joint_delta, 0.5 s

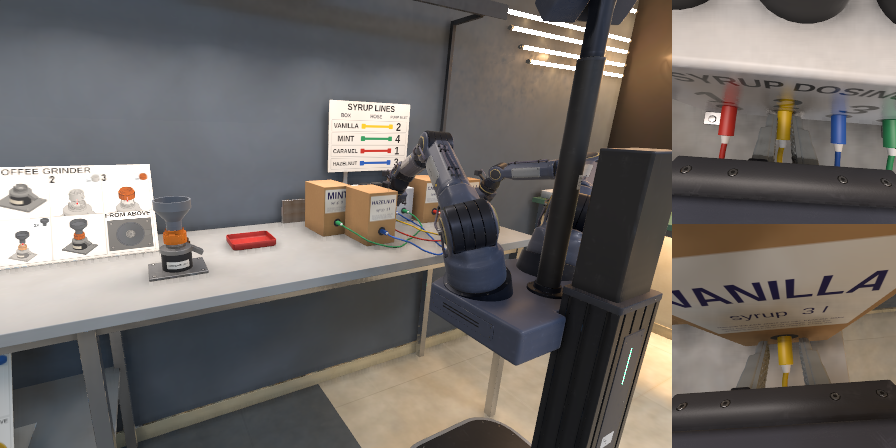R joints -118 -55 -112 83 -82 48 18, 619 -430 939, 57 -1 -82, -1 -100 0, 32. L joints -32 72 -23 49 -15 40 33, 726 -35 937, 55 0 -84, 0 -100 0, 14. Torso joints 523. Base. Camera -519 857 1293, 85 -45 -26, -46 -89 3

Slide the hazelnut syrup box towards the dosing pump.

R503504503504502500500501 L494489498513498497502518 B500500500
